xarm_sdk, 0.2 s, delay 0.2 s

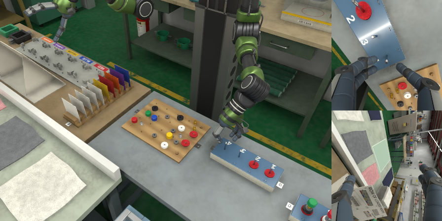R 648 -363 402, 87 -22 -44, 43 -11 90, 126, tips 0 -75 146, 12 74 147, -12 74 147. L 461 383 92, 0 1 -100, 85 -52 -1, 38, tips 0 28 145, 12 -27 147, -12 -27 147. Base. Camera 1138 627 897, -56 -45 -69, -61 79 -1
right.set_servo_cartesian([648.5, -363.0, 401.7, 116.0, 0.0, 76.0])
right.set_gripper_position(850)
right.move_thumb(0.0, -74.9, 145.6)
right.move_index(11.5, 73.7, 146.7)
right.move_middle(-11.5, 73.7, 146.7)
left.set_servo_cartesian([461.2, 382.8, 92.2, -179.7, -0.4, 58.8])
left.set_gripper_position(253)
left.move_thumb(0.0, 27.9, 145.3)
left.move_index(11.5, -27.0, 146.9)
left.move_middle(-11.5, -26.6, 146.9)
base.move(0.0, 0.0, 0.0)

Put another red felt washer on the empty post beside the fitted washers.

right.set_servo_cartesian([648.4, -362.9, 401.8, 116.0, 0.0, 76.0])
right.move_index(11.5, 73.6, 146.8)
right.move_middle(-11.5, 73.6, 146.8)
left.set_servo_cartesian([459.6, 273.9, 70.7, -180.1, -0.1, 56.8])
left.move_thumb(0.0, 28.0, 145.3)
left.move_index(11.5, -26.4, 146.8)
left.move_middle(-11.5, -26.4, 146.9)
